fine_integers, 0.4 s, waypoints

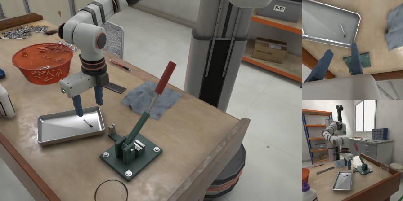R 342 -509 95, 1 -1 -100, -71 71 -1, 63. Camera 946 -400 578, -78 7 -62, 6 100 4
34238,-50905,9524,-12034,28959,-189,6256

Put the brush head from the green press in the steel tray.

33877,-50349,10753,-12003,29015,-51,9600
